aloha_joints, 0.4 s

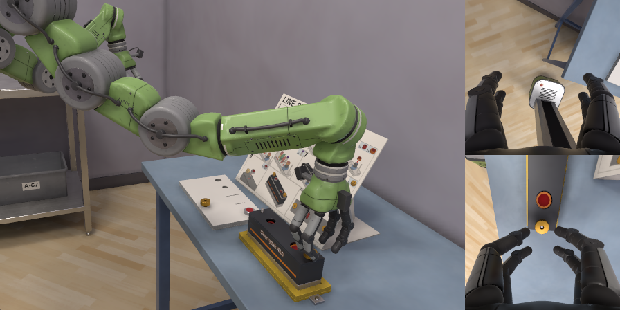R joints 40 38 15 52 131 133 87, 513 -564 117, 0 0 -100, 100 6 0, 39, tips 18 -27 146, 18 27 147, -18 26 146, -18 -27 146. L joints 31 -37 82 77 125 156 -165, 407 336 192, 19 -10 -98, 28 -95 15, 126, tips 18 74 147, 18 -74 147, -18 -74 147, -18 74 147. Torso joints 822. Base. Camera -13 -1125 598, 46 80 -38, 88 -47 6
[0.538, -0.638, 1.439, 1.345, 2.176, 2.725, -2.877, 1.00, 0.018, 0.074, 0.147, 0.018, -0.074, 0.147, -0.018, -0.074, 0.147, -0.018, 0.074, 0.147, 0.704, 0.671, 0.255, 0.914, 2.283, 2.325, 1.519, 0.31, 0.018, -0.027, 0.146, 0.018, 0.027, 0.147, -0.018, 0.026, 0.146, -0.018, -0.027, 0.146, 0.822, 0.000, 0.000, 0.000]

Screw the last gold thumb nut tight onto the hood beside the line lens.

[0.540, -0.637, 1.439, 1.345, 2.177, 2.725, -2.878, 1.00, 0.018, 0.074, 0.147, 0.018, -0.074, 0.147, -0.018, -0.074, 0.147, -0.018, 0.074, 0.147, 0.634, 0.463, 0.452, 1.025, 2.145, 2.516, 1.188, 0.32, 0.018, -0.028, 0.146, 0.018, 0.028, 0.147, -0.018, 0.028, 0.146, -0.018, -0.027, 0.146, 0.822, 0.000, 0.000, 0.000]
